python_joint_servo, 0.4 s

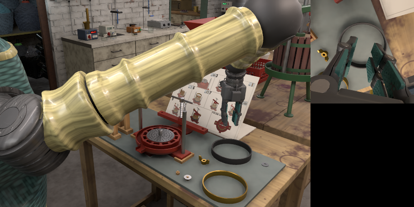R joints 125 43 35 90 -61 -63 -6, 809 -378 151, -1 1 -100, 56 -83 -1, 30. Torso joints 632. Base. Camera -211 -692 652, 77 50 -39, 55 -84 0
arm.servo_j([2.186, 0.743, 0.606, 1.578, -1.069, -1.104, -0.105])
arm.gripper.move(0.030)
torso.move(0.632)
base.move(0.000, 0.000, 0.000)

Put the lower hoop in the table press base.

arm.servo_j([2.100, 0.774, 0.641, 1.418, -1.067, -1.143, -0.440])
